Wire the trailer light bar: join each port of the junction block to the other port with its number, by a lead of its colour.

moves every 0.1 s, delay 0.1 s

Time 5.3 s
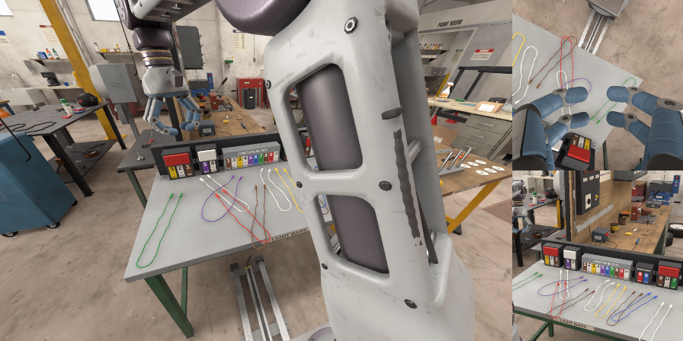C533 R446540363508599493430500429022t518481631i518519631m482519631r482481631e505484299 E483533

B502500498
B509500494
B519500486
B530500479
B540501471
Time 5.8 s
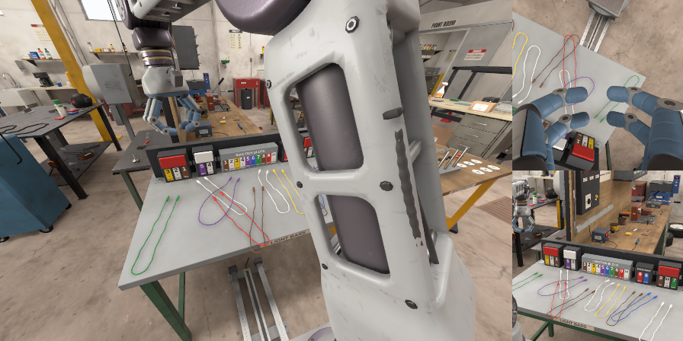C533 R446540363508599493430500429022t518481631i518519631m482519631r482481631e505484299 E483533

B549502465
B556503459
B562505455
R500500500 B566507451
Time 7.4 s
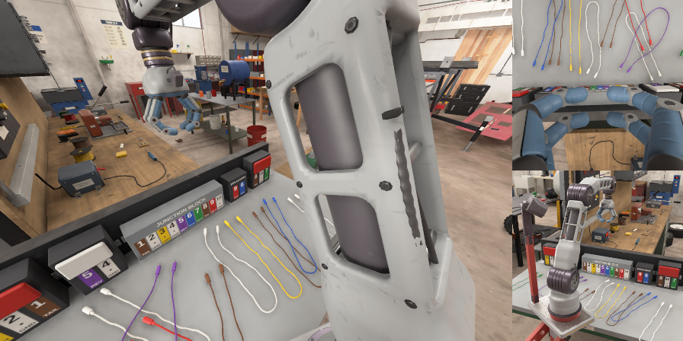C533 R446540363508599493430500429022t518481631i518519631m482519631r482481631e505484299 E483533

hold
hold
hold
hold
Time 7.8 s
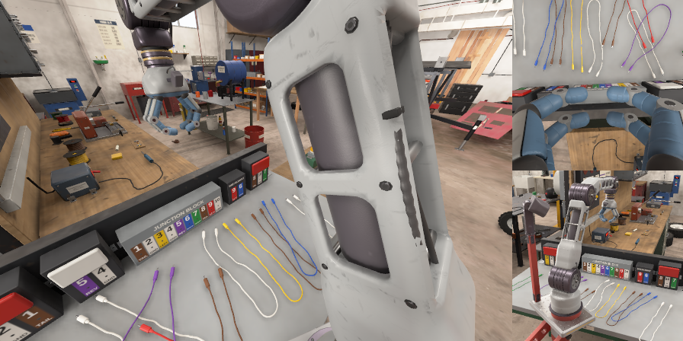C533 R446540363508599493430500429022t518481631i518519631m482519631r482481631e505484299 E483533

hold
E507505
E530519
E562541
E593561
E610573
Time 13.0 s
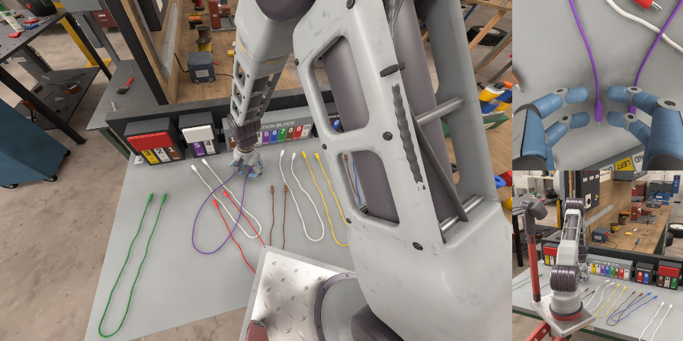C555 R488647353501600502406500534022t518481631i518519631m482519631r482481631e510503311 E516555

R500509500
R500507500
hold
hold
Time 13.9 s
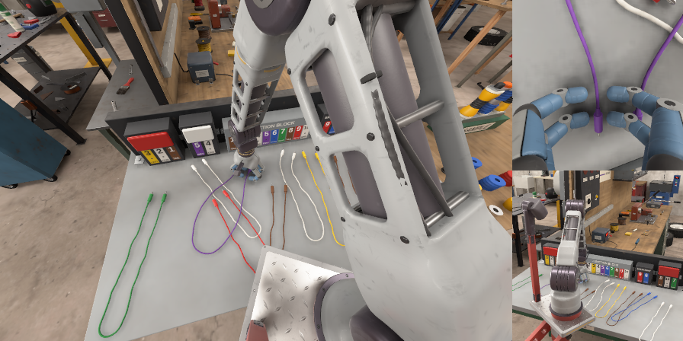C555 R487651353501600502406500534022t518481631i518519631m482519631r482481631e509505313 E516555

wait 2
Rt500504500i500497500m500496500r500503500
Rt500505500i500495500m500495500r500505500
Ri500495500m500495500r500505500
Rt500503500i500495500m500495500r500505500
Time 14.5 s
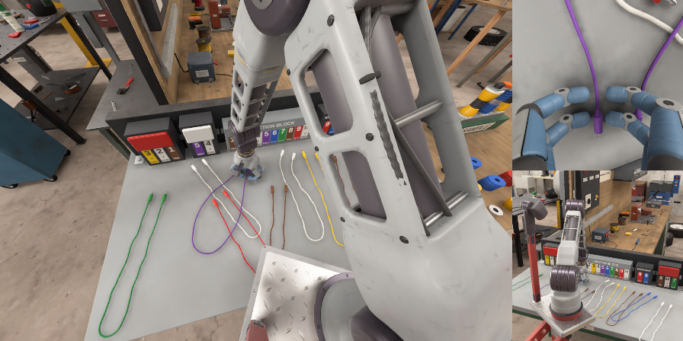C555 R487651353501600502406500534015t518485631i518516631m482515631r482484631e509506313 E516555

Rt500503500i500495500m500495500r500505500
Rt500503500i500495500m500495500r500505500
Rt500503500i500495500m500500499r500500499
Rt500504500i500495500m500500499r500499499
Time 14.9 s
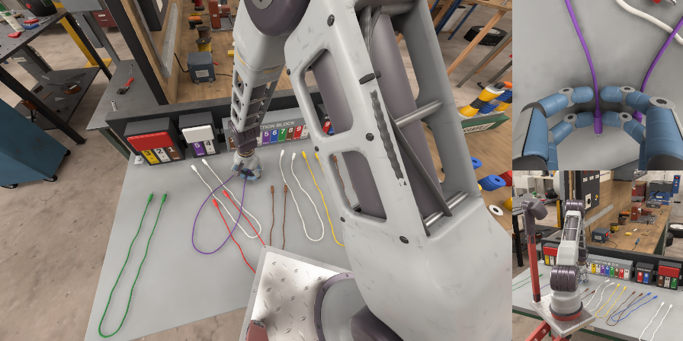C555 R487651353501600502406500534007t518488631i518511631m482512631r482488631e509506313 E516555

Rt500504500i500495500
Rt500504500i500495500
Rt500505500i500494500
Rt500505499i500494499
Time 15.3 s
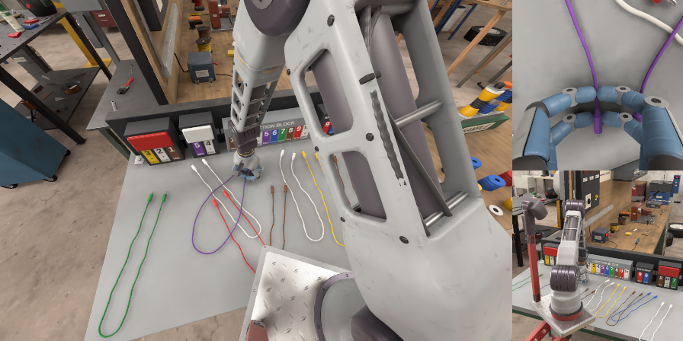C555 R487651353501600502406500534000t518492632i518507632m482513631r482486631e509506313 E516555

Rt500504496i500492495m500493497r500506497
Rt500512490i500481486m500482489r500518490
Rt500518484i500473476m500474481r500526481
Rt500520484i500472474m500474479r500527479
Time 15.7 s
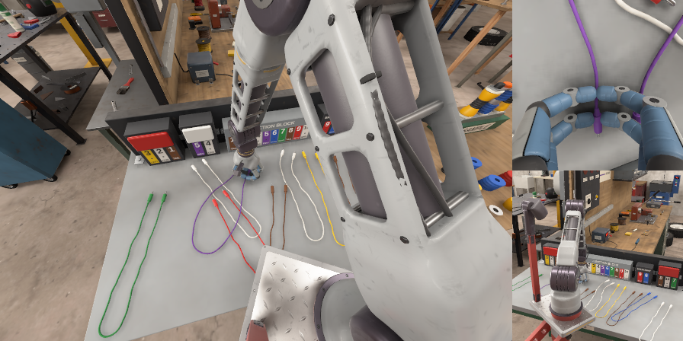C555 R487651353501600502406500534000t518493631i518505631m482510630r482488630e509506313 E516555

R501497500t500519485i500472476r500527480
R501491500m500474480
R502483501
R503476501500498500500
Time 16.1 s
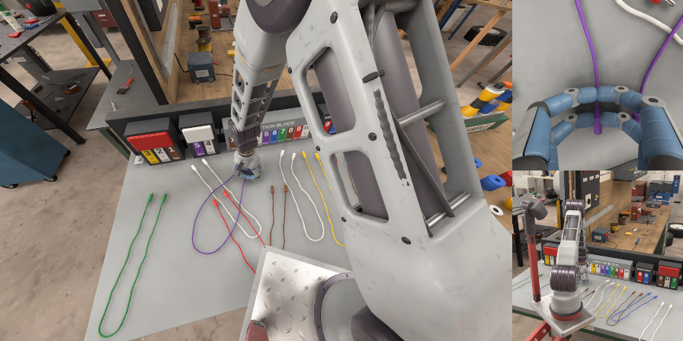C555 R488649353501600502406500534000t518494630i518505631m482510629r482489629e509505312 E516555

R507470502500495500500i500472476
R510464503500490500500
R519463507500485500500
R530465511500481500500
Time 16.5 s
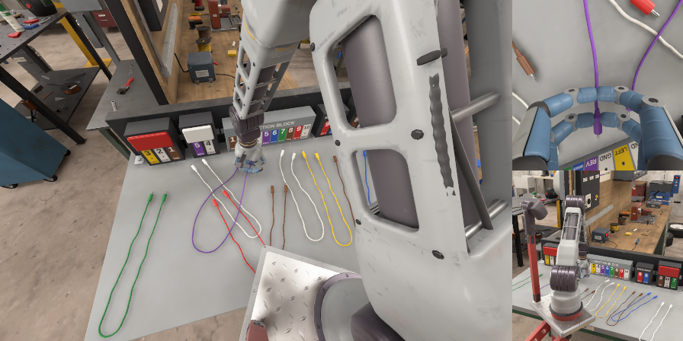C555 R491636354500600502403500525000t518494630i518505631m482510629r482489629e516494305 E516555

R541477515500480500500
R547494518500480500500
R543513519500481500500
R531526517500483500500
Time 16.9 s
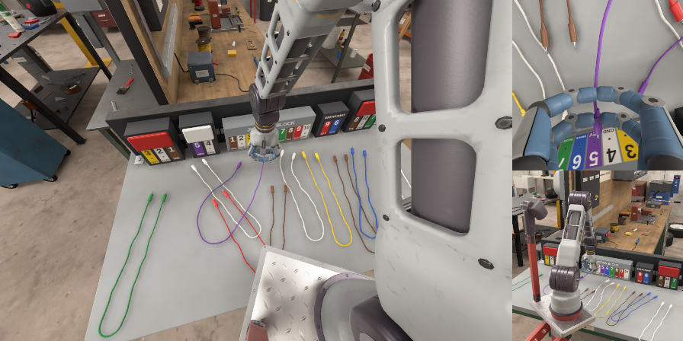C555 R508629360499600502400499497000t518494630i518505631m482510629r482489629e527492306 E516555

R517530512500487500500
R508527508500492500500
R503518505501496500500
hold
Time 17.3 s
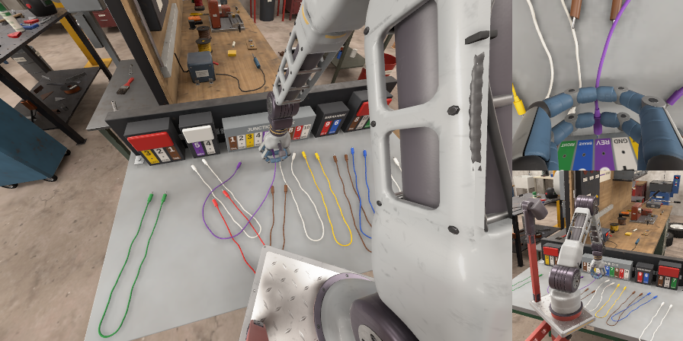C555 R514639365499600502402499482000t518494630i518505631m482510629r482489629e529498313 E516555

hold
hold
hold
hold
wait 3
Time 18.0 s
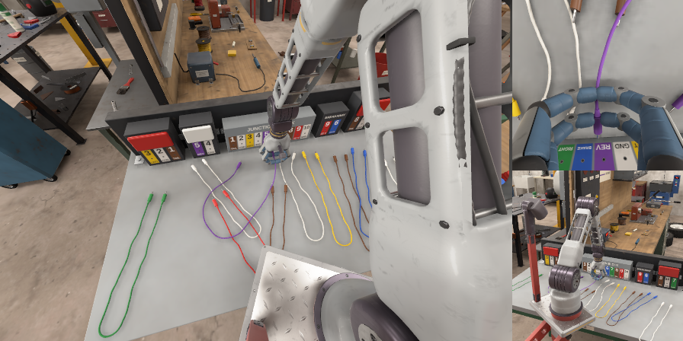C555 R514641365499600503402499481000t518494630i518505631m482510629r482489629e528499315 E516555

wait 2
R497501509499499500500
R493501519
R491502525499499499500
R492501524
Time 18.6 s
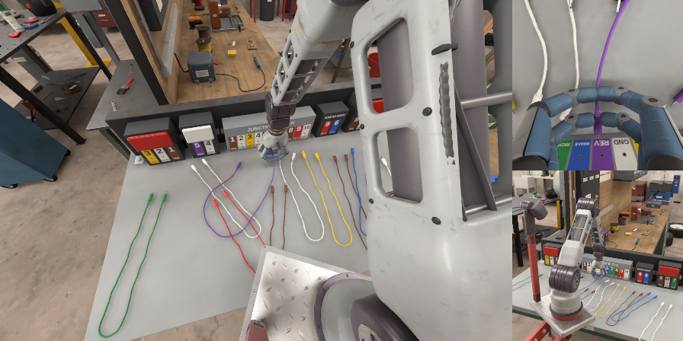C555 R513641370499600502402499480000t518494630i518505631m482510629r482489629e528501316 E516555

R494501521499500500500
R496500516
R497500511
R498500507
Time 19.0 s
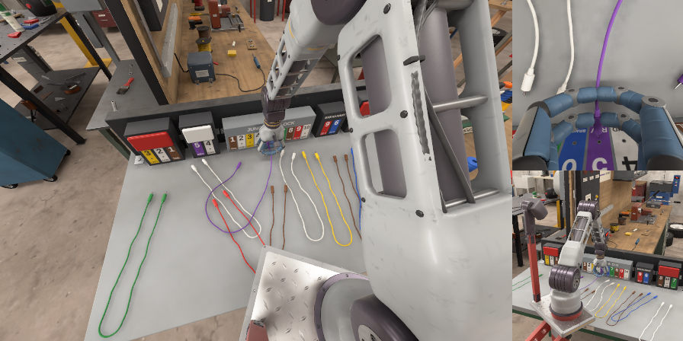C555 R510641378499600500402499480000t518494630i518505631m482510629r482489629e527506320 E516555

R499501506
R499501505
R499500505
R499500505
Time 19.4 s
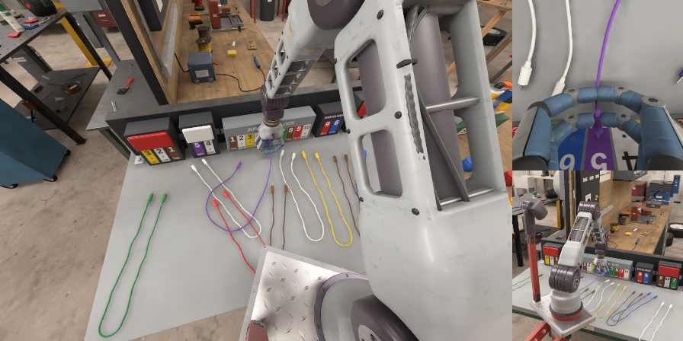C555 R510641380499600501402499480000t518494630i518505631m482510629r482489629e526507321 E516555

R499500504
hold
hold
hold
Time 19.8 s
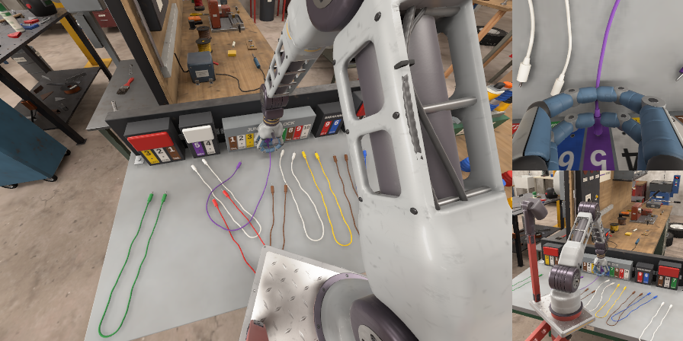C555 R509641381499600501402499480000t518494630i518505631m482510629r482489629e526508322 E516555

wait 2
R500500503
R499500506
R498500508
R498499509
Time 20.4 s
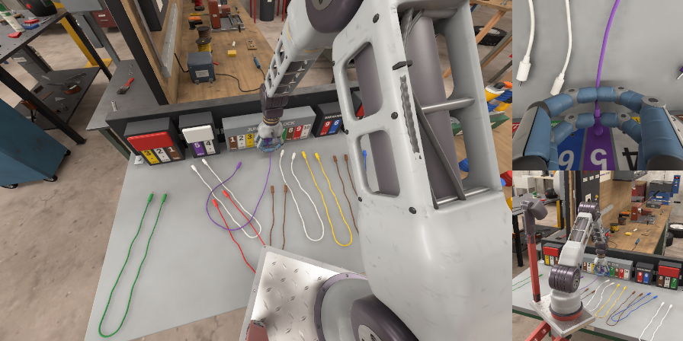C555 R509641382499600501402499480000t518494630i518505631m482510629r482489629e526509322 E516555

R498499509
R498500509
R498500509
hold
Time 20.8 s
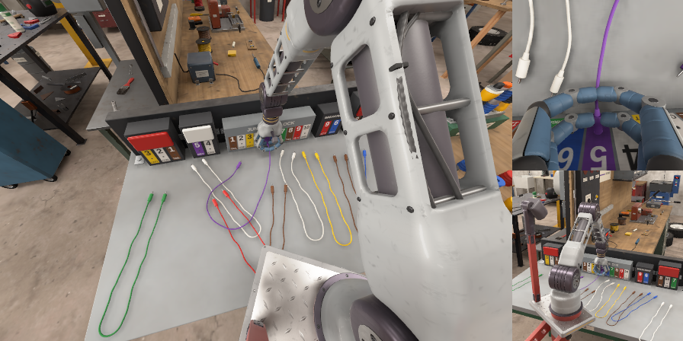C555 R509641383499600500402499480000t518494630i518505631m482510629r482489629e526509323 E516555

hold
R498499509t500521482i500469471m500471476r500530476
R498499510i500469470m500470475
R498499511r500530475
R497499512
hold
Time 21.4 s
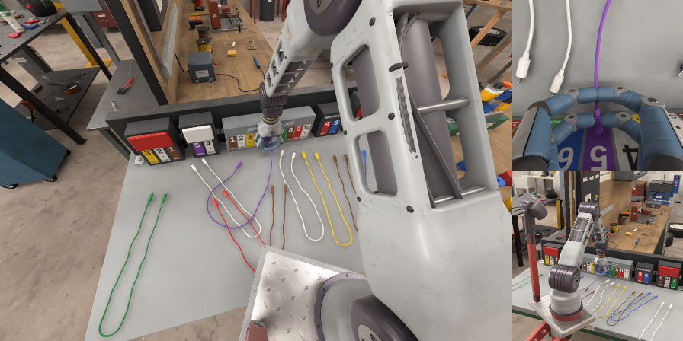C555 R509641383499600500402499479000t518494630i518504630m482510629r482489629e526509323 E516555

hold
R498499507
R499499503
R500500501
R500500499
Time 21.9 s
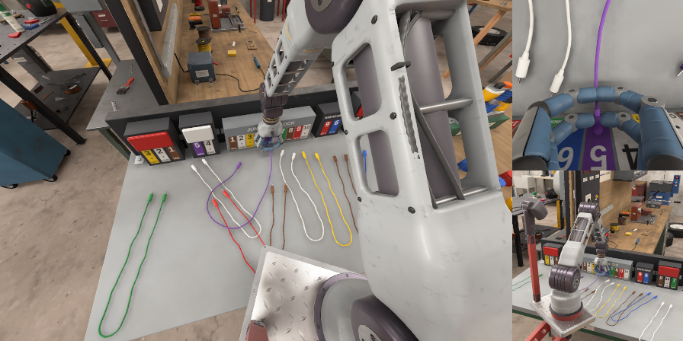C555 R509641383499600501402499480000t518494630i518504630m482510629r482489629e526508322 E516555

R500500499
R500500499
hold
hold
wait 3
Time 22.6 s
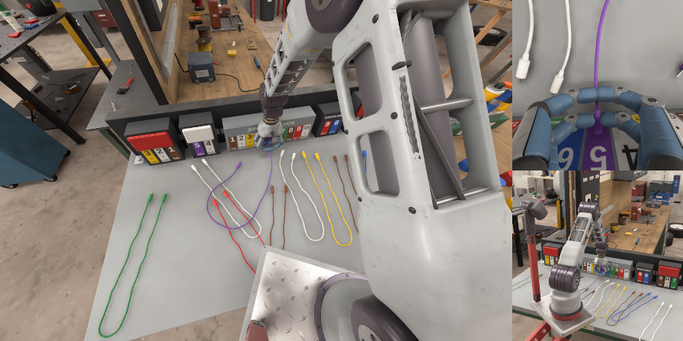C555 R509641382499600501402499480000t518494630i518504630m482510629r482489629e526508322 E516555

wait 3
R500500500i500470471r500530476
Rt501513489i500479482m500479484r500522485
R500499501t501498497i500499495m500496496r500505496
R500498501t500488501i500514500m500508501r500493501
R500496500t500488500i500515500m500510501r500491501
R500493498t500489502i500515502m500510502r500491502
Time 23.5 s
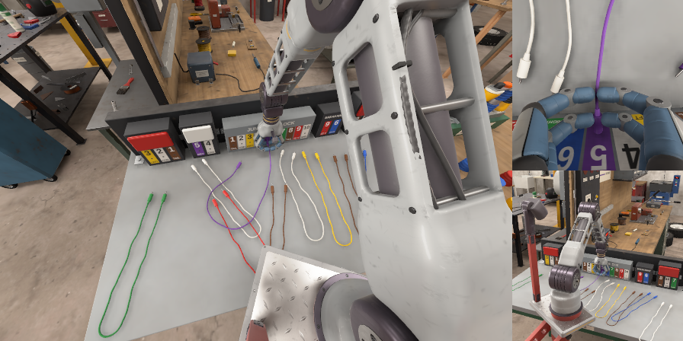C555 R509640383499600501402499480014t518484630i518514630m482515630r482484630e526508322 E516555

R500489496t500496500i500506501m500505501r500496501
R500486496i500501500m500501500
R498484493t500501500
R494482490500499500500m500499500
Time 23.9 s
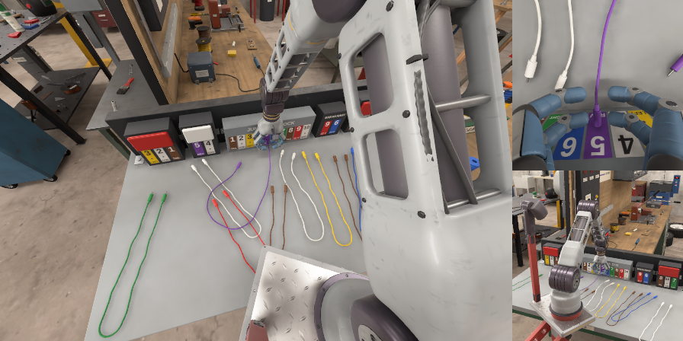C555 R509636381499600501402499480024t518480630i518520631m482520631r482480631e527505320 E516555

R489482487500497500500
R484485485500496500500
R477490481500495500500
R472493480500494500500
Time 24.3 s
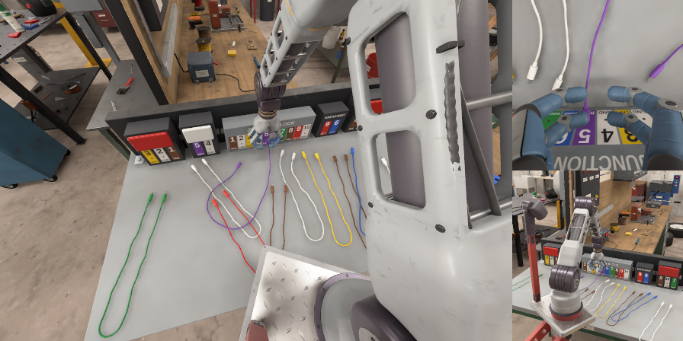C555 R503629374499600501403499475023t519481631i518520631m482519631r482480631e524499312 E516555

R467496480500493500500
R462497481500492500500
R457499482500492500500
R453500484500491500500
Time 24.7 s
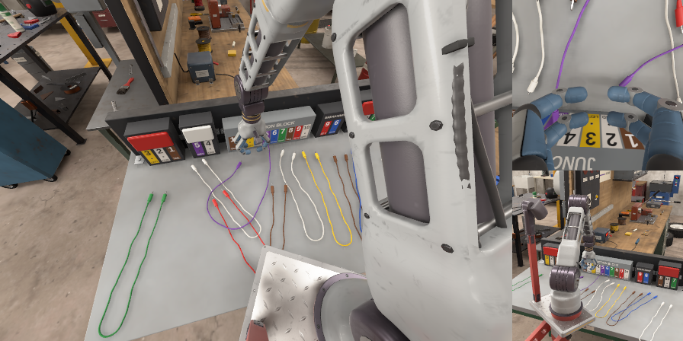C555 R488628366499600501406500465023t519481631i518520631m482519631r482480631e516497308 E516555

R449500486500491500500
R446500487500490500500
R445502487500490500500
R444505488500490501500
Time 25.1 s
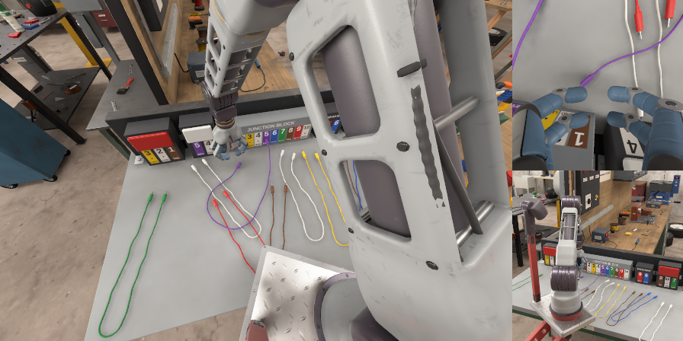C555 R466628361500600502412501452023t519481631i518520631m482519631r482480631e504500304 E516555

R446508488500490501500
R449510489500490500500
R455511490500491500500
R462511492500493501500
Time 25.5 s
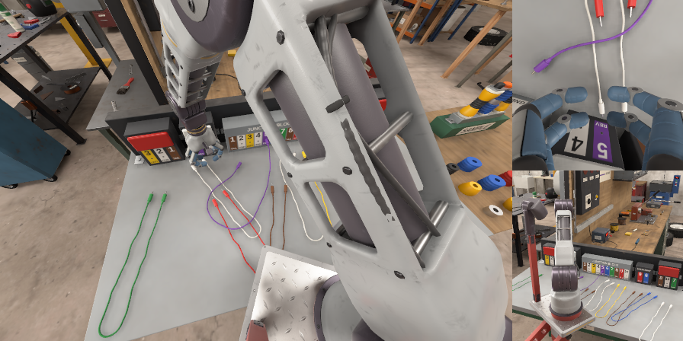C555 R445632356500600501419501441023t519481631i518520631m482519631r482480631e493507303 E516555

R472509493500495501500
R479507496500496501500
R488505497
hold
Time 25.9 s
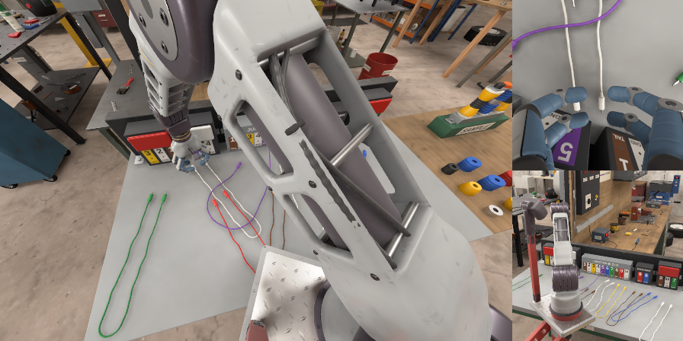C555 R436634354499600501423500436023t519481631i518520631m482519631r482480631e488511302 E516555

R500500500
hold
hold
R499509501
R497518501
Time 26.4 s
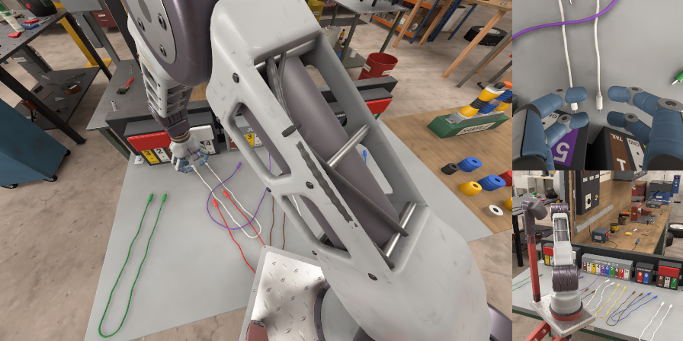C555 R436635354498600501423500436023t519481631i518520631m482519631r482480631e487511302 E516555

R497523501500499500500
R498521500
R499520500
R499518500
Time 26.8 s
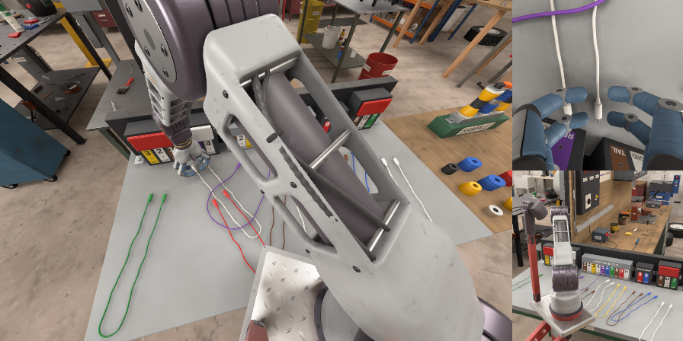C555 R435644354499600501424500435023t519481631i518520631m482519631r482480631e484517305 E516555

R500515500
R500513500
R500509500
R500507500
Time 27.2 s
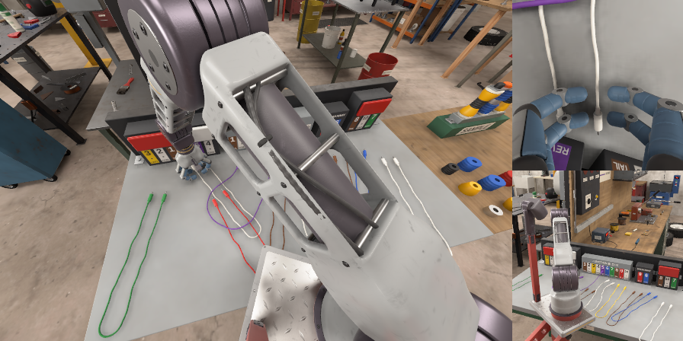C555 R435650354498600501424500435023t519481631i518520631m482519631r482480631e483521306 E516555

hold
hold
hold
hold
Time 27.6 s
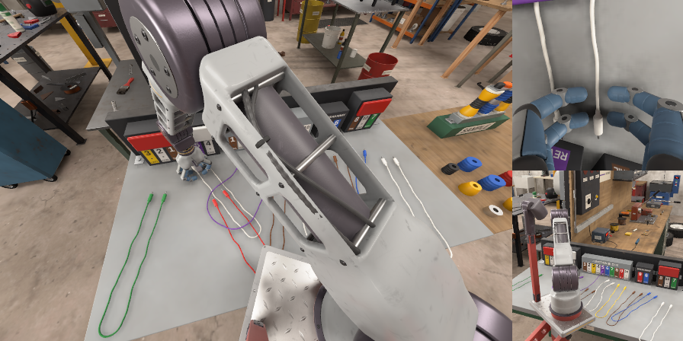C555 R435651354498600501424500435023t519481630i518520630m482519631r482480631e482521307 E516555

hold
Rt500503500i500497500m500496500r500504500
Rt500504500i500495500m500495500r500505500
Rt500504500m500495500r500505500
